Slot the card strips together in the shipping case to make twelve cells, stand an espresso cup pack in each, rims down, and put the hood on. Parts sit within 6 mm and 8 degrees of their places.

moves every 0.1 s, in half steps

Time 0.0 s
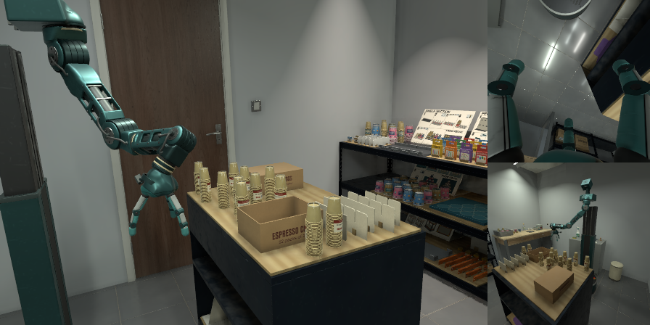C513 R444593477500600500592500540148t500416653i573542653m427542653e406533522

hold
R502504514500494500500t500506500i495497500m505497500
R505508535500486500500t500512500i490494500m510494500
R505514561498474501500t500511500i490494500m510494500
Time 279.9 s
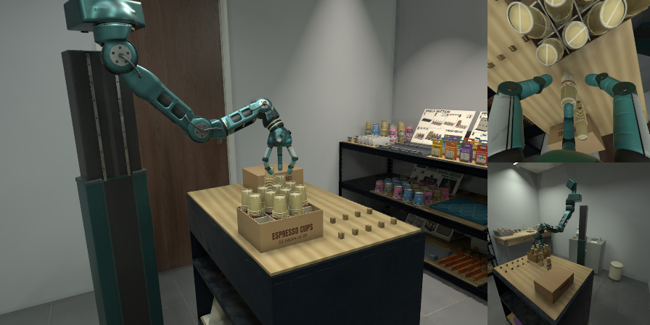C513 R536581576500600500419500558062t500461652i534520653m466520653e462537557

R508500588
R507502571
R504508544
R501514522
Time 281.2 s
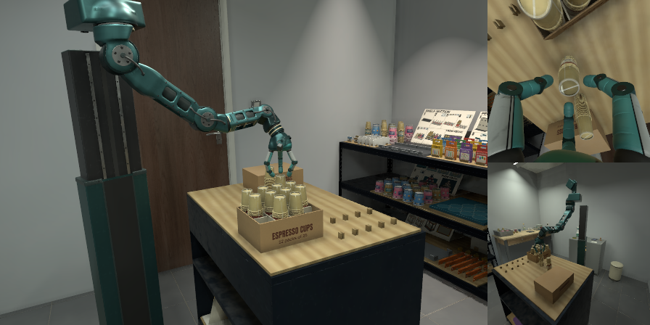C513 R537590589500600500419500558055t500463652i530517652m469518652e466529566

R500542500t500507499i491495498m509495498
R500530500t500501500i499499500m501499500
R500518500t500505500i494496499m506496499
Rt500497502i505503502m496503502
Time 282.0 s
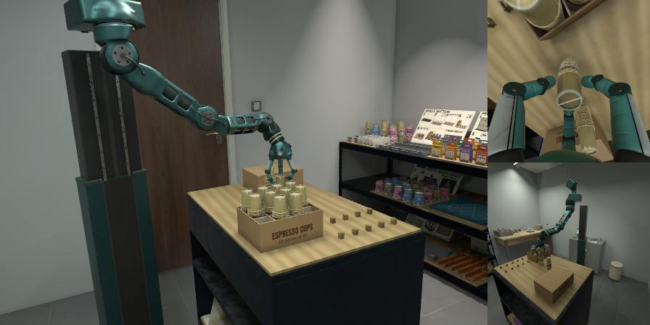C513 R537597589500600500419500558046t500468652i527516653m473516652e467528566

Rt500505500i496497500m504498500
Rt500505500i496498500m504498500
Rt500505500i500500499m499500500
Rt500503499i496497498m504498498
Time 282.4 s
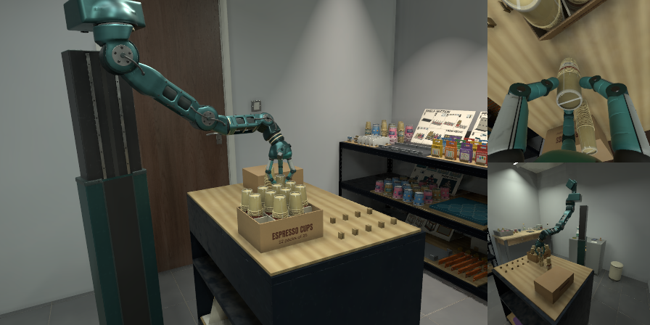C513 R537597589500600500419500558040t500473653i525515653m474515653e467528566

Rt500507497i489494496m511494496
Rt500511495i483490493m518490493
Rt500512495i483490493m518490493
hold
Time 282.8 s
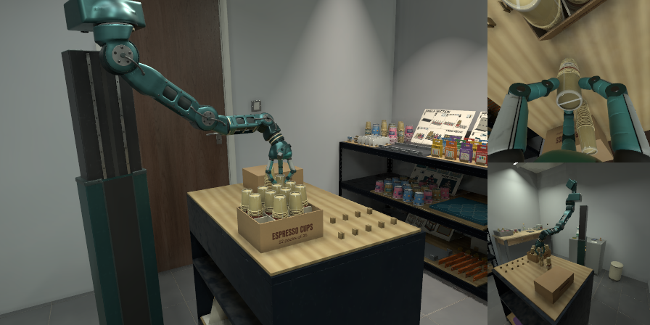C513 R537597589500600500419500558037t500474652i523513652m476514652e467528566

hold
R499480494i484491493m516491492
R496456486500502500500
R490432472499502503500
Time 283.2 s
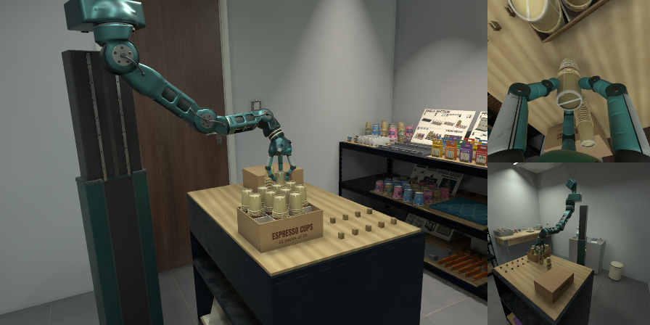C513 R537593588500600500419500558037t500474652i523513652m476514652e465530565

R480416461
R475406452500502504500
R471404449
R473404449
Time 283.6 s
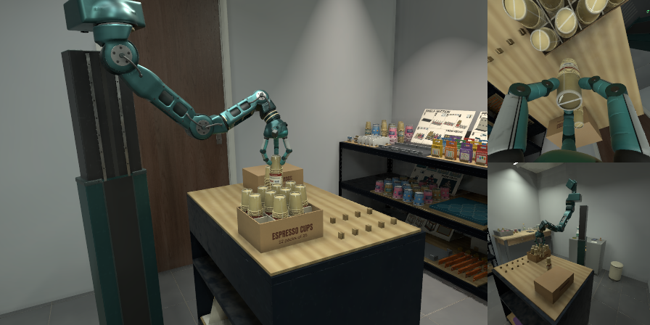C513 R532574579498600500420498559037t500474652i523513652m476514652e463535560

R470406448497500503500
R469410439
R469418430499498503500
R475440415
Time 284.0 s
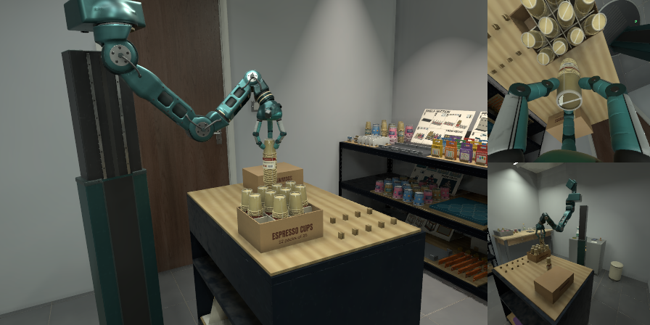C513 R525554565498600500419498559037t500474652i523513652m476514652e464536556

R481462401500500500500
R485484391
R488498387497500499500
R488502387
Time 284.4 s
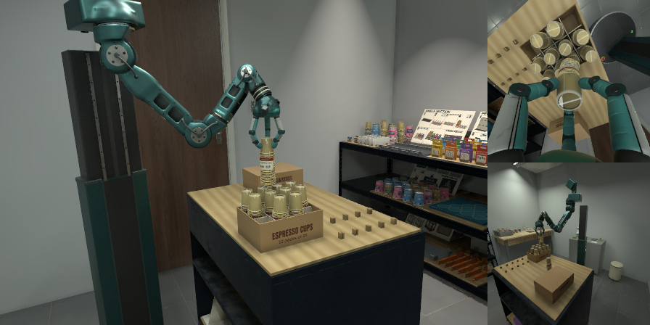C513 R522551542498600499419499559037t500474652i523513652m476514652e463540545

R484502389
R480502391496500502500
R478508396
R480532410497500499500
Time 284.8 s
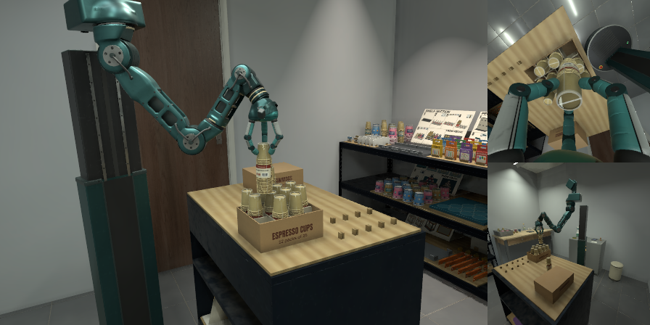C513 R518553520498600498419500559037t500474652i523513652m476514652e461543534

R485556430i483492493m517492493
R491570460503498497500i483492493m517492493
R496568486505498498500i483492493m517492493
R498554501i483492493m517492493
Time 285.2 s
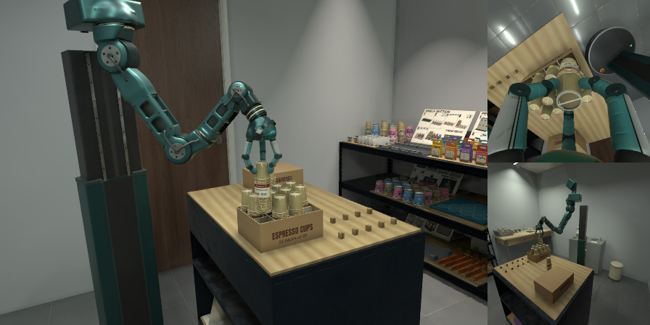C513 R516566513499600500419499558037t500474652i523513652m476514652e451549528

R501538502i483492493m517492493
R501520502499500498500i483492493m517492493
Ri483492493m517492493
Ri483492493m517492493
Ri483492493m517492493
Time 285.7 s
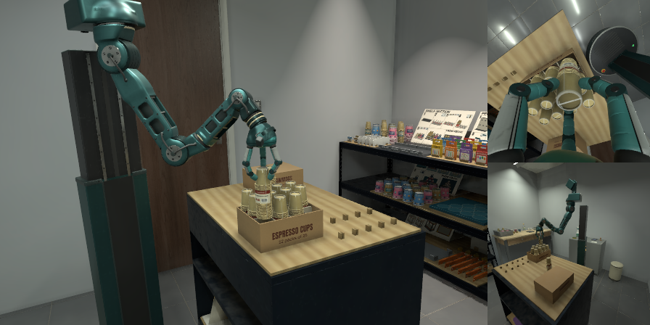C513 R516570513500600500419500558037t500474652i523513652m476514652e448550529

Ri483492493m517492493
Ri483492493m517492493
Ri483492493m517492493
Ri483492493m517492493
Ri483493493m517492493
Ri483493493m517492493
Ri483493493m517492493
R500502500i483493493m517492492
R500506500i483493493m517492492
R500508500i483493493m517492493
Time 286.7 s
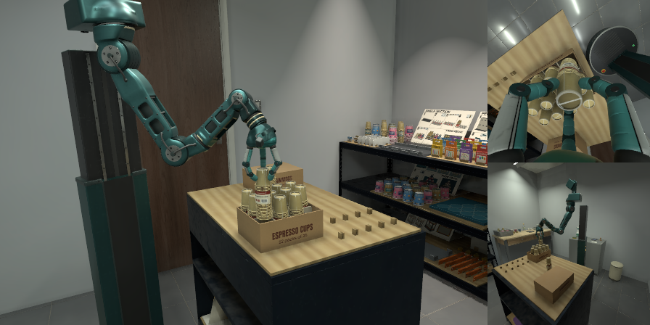C513 R516571513500600500419500558037t500474652i523513652m476514652e448551529

R500508500i483493493m517492493
R500508500i483493493m517492493
R498508501i483493493m517492493
R499508498i483493493m517492493
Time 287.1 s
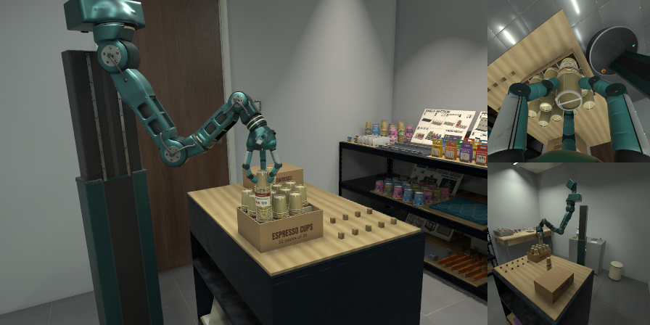C513 R516573513500600500419500558037t500474652i523513652m476514652e447551529

R498508496i483493493m517492493
R498508496i483493493m517492492
R499510498i483493493m517492492
Ri483493493m517492492
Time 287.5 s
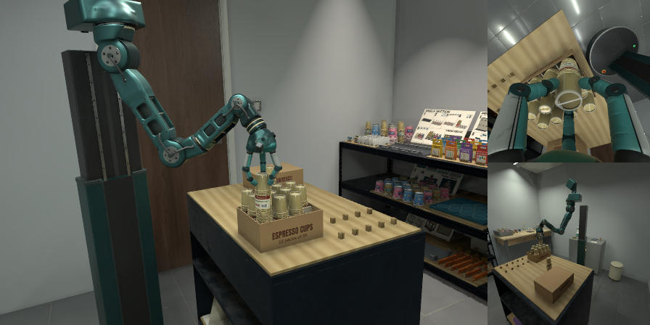C513 R516574513500600500419500558037t500474652i523513652m476514652e446552529

Ri483493493m517492493
Ri483493493m517492493
Ri483493493m517492493
R501504502i483493493m517493493
R501522502i483493493m517493493
R500544500i483493493m517493492
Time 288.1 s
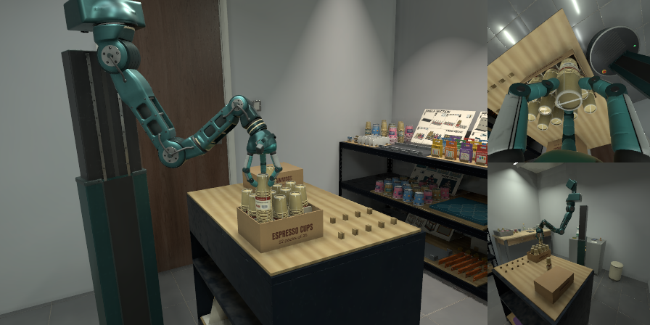C513 R516576513500600500419500558037t500474652i523513652m476514652e445552529

R500562500i483493493m517493492
R500570500500500500500i483493493m517493493
R498566501i483494493m517493493
R500552500i483494493m517493493
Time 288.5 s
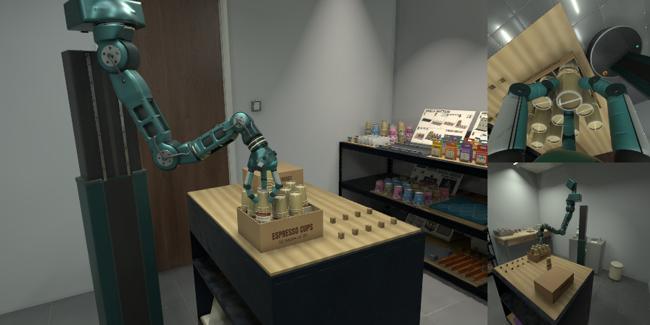C513 R516588513499600500419499558037t500474652i523513652m476514652e440554530

R500538500i483494493m517493493
R500526500i483494493m517493493
R500514500i483494493m517493493
Ri483494493m517493493
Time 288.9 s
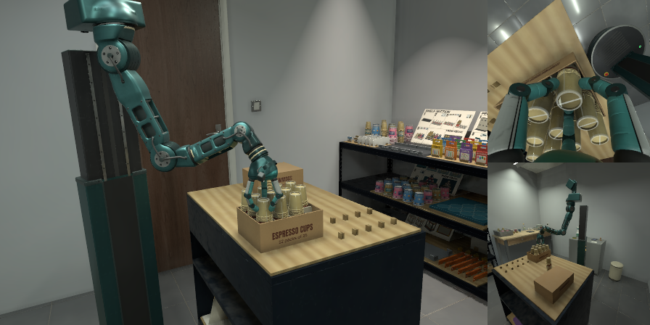C513 R516596513499600500419500558037t500474652i523513652m476514652e439555530

Ri483494493m517493493
Ri483494493m517493493
Ri483494493m517493493
Ri483494493m517493493
Rt500509496i487495495m513495495
Rt500503499i495498499m505498499
Rt500499500i501500500m499500500
Rt500499500i501501500
Rt500498500i501501500m499501500
Rt500498500i502501500m498501500
Rt500495500i504502500m496502500
Rt500495500i504502500m496503500
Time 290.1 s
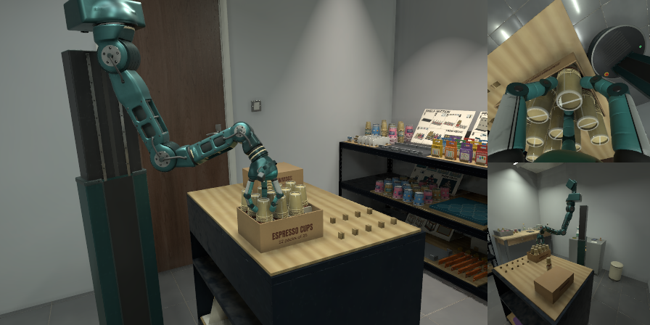C513 R516596513500600500419500558043t500471652i526515652m474515652e439555530

hold
Rm499501500
hold
hold
R500478500t500494500i505503500m496502500
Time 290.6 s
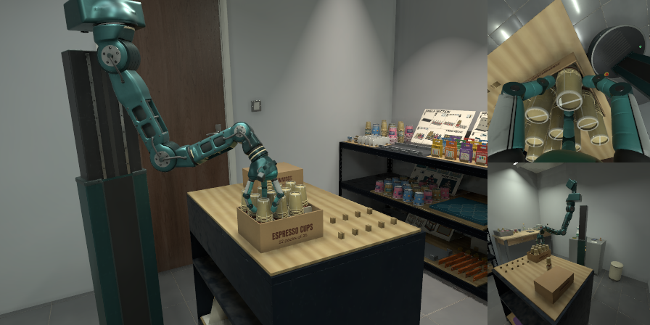C513 R516596513500600500419500558051t500466652i529517652m470517652e439555530

R500452500
R500420500
R500402500t500499500
R500390500499500498500
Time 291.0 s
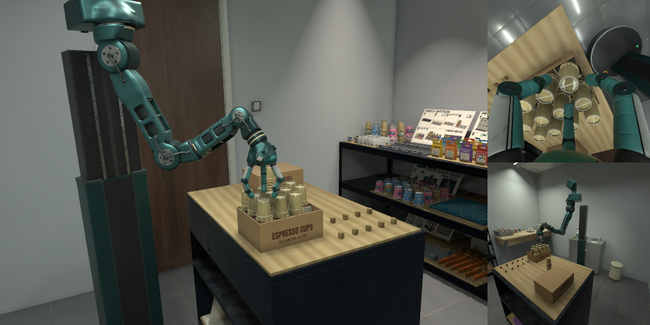C513 R516581513500600500419500558062t500461652i534520653m466519652e443553529

R500386500
R502384505
R503388516500498500500
R505404541500492500500
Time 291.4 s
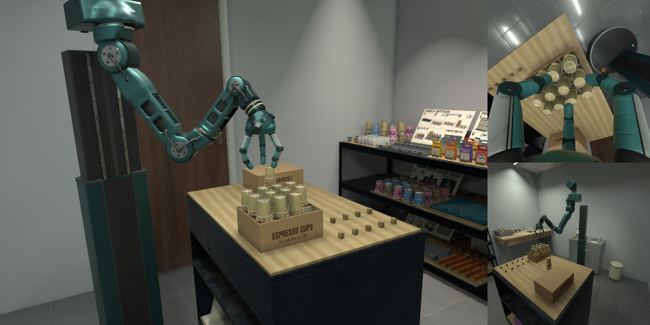C513 R516558514502600499418502558062t500461652i534520653m466519652e454547529

R507424569500488500500
R511450594499484503500
R511476609499480503500
R511494615501480502500
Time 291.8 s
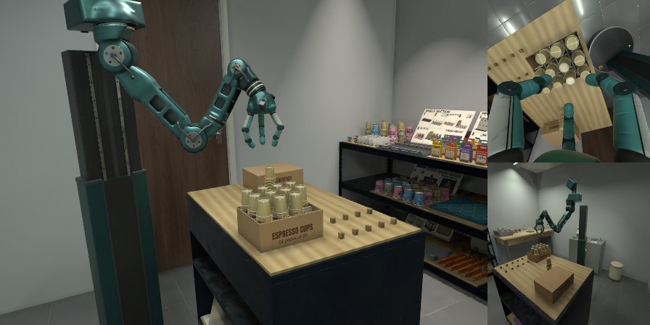C513 R518547532501600499412502548062t500461652i534520653m466519652e462541538

R511498615503480501500
R512498613500480500500
R512500613500480500500
R511500613502480499500
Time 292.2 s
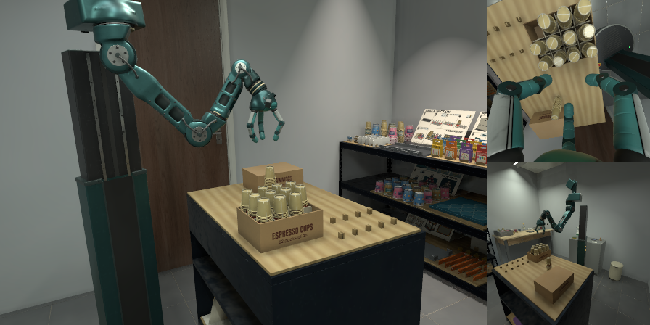C513 R521546553501600499407501537062t500461652i534520653m466519652e463539550

R511500615503480501500
R511500615503480501500
R511500613500480500500
R512500613502480499500
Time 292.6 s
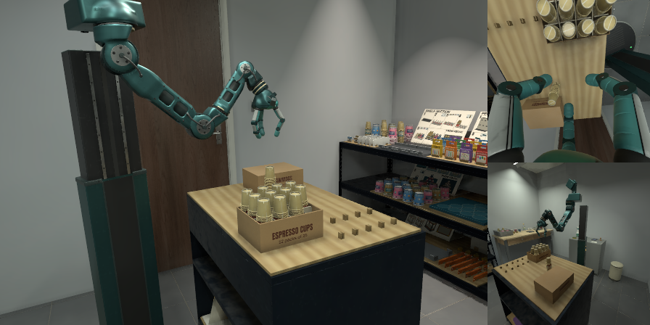C513 R524547580500600499402500521062t500461652i534520653m466519652e463534562

R512498613502480499500
R512498613502480499500
R511500615502480499500
R511500613502482499500
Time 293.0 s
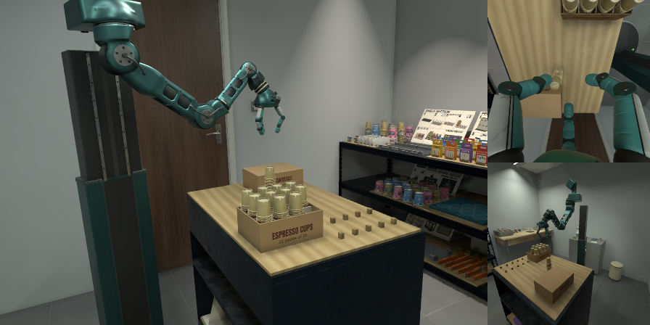C513 R526546603500600499400500507062t500461652i534520653m466519652e464526573

R510498607502482499500
R511498594502484499500
R509500579502486499500
R507500556502490499500
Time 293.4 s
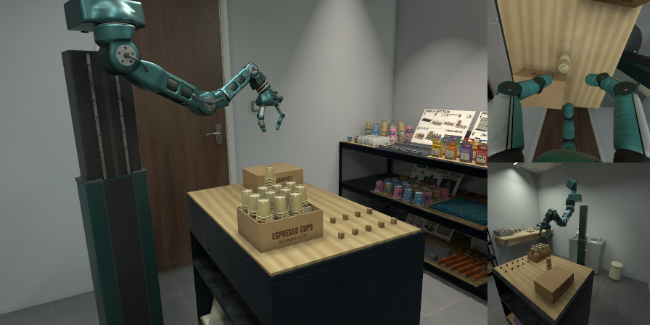C513 R528546624499600499400499495062t500461652i534520653m466519652e465515583

R505498537502494499500
R504498518502496499500
hold
hold
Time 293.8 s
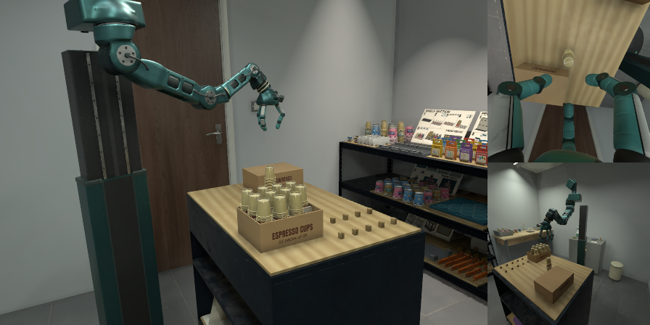C513 R529546629499600500400499492062t500461652i534520653m466519652e466511585

hold
hold
hold
R500504500
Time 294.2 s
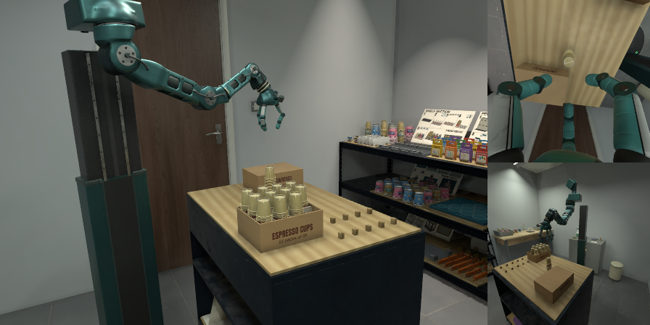C513 R529546629500600500400500492062t500461652i534520653m466519652e466511585

R500512500e500514500
R499526498e500528500
R499538498e500540500
R500548500e497544499
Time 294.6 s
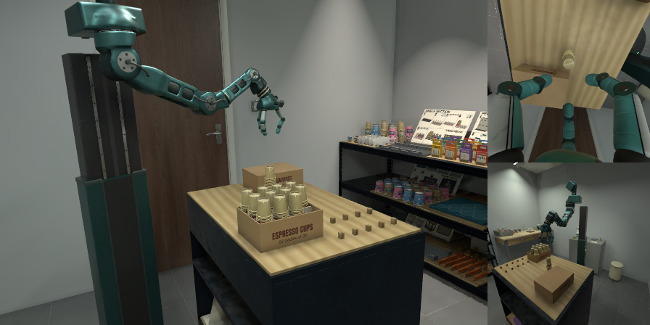C513 R529553629500600500400500492062t500461652i534520653m466519652e466516585

R500552500e497546499
R498548501e498544501
R498542501e500542500
R500540500e500542500
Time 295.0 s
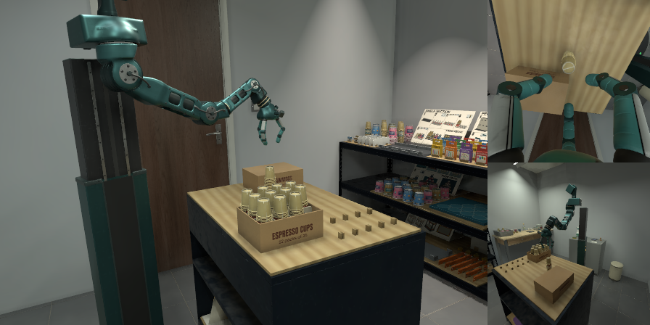C513 R529563629500600500400500492062t500461652i534520653m466519652e465525585

R500542500e500542500
R500542500e500542500
R500542500e500542500
R500540500e500542500
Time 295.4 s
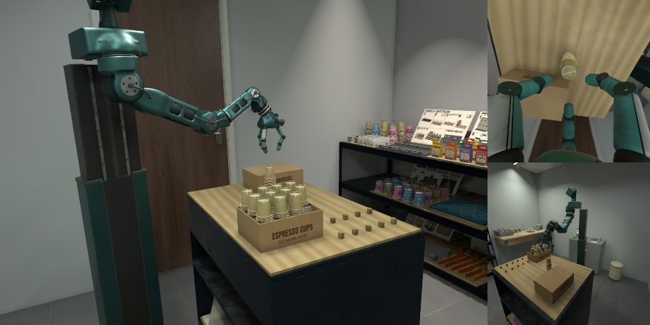C513 R529572629500600500400500492062t500461652i534520653m466519652e465534585

R500540500e500542500
R500542500e500544500
R499544498e500546500
R499540498e500544500
